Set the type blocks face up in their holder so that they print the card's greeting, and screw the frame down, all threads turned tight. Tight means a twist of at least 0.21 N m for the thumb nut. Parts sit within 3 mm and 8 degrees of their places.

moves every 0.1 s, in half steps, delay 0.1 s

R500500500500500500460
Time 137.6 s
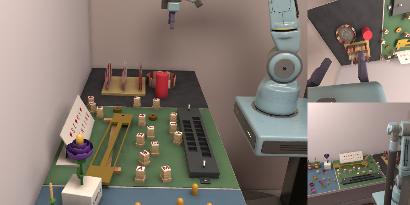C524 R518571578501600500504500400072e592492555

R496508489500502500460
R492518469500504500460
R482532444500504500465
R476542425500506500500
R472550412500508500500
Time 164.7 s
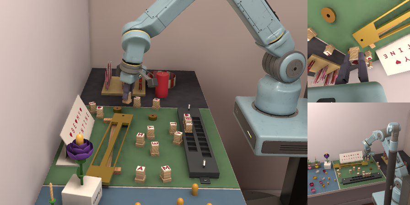C524 R484616512487599507453500412018e551515527

R592500440500564500500
R594502440500564500500
R592502440498562498500
R594502442498564498500
R593500444500564500500
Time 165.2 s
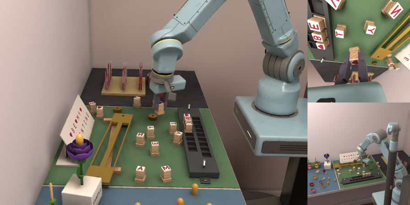C524 R510616495493599513411500455018e567509511

R589504447500558500500
R573518456500544498500
R553530469500528498500
R527538484500514500500
R509536496
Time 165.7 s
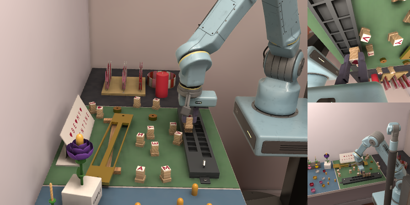C524 R529620484499599515400500495018e579509500

R500524502
R498512502
R500506500
R500502500
hold
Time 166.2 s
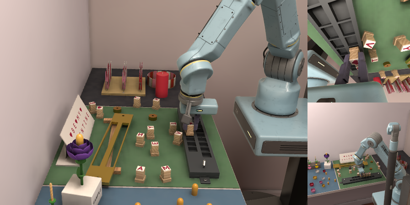C524 R530625484499599515400500496018e578511497

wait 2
R500504500
R500510500
R500512500
R500510502
R500510502
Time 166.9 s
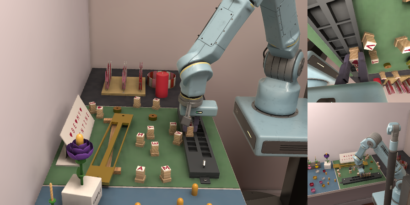C524 R530627484499599515400500496018e577512496

R500512500
R500512500
R500508500
hold
hold
R500500500500500500500
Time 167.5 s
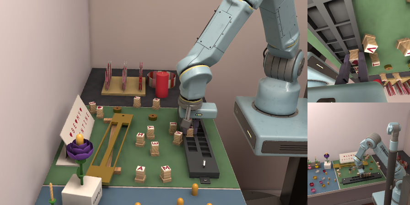C524 R530629484500599515400500496018e576513495

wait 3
R500500500500500500510
R500500500500500500507
hold
hold
R498496500
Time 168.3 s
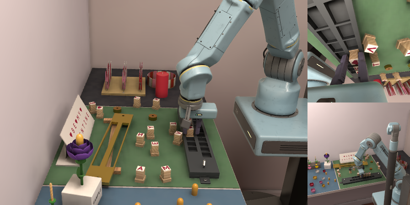C524 R530629484500599515400500496025e576513496

R498480500
R497464496498502500500
R492458483498514500503
R485462464496528501500
R477476437494546501500
